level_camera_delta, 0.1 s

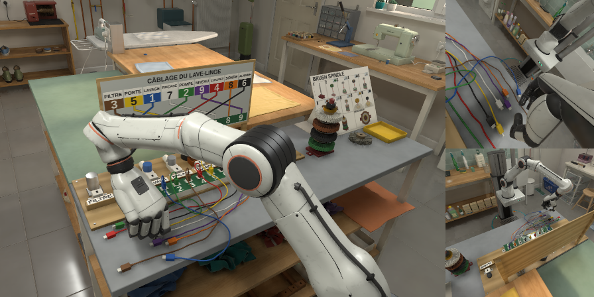R -172 661 662, -15 98 10, 80 18 -57, 10, tips 25 43 153, 25 88 155, 9 62 104, -14 57 93, -30 56 84. Base. Camera 727, 3 51 86, 100 -6 0

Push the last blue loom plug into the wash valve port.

R522501486492529505502t500499501i499503501m499500501r500501501l500500500 B500500500
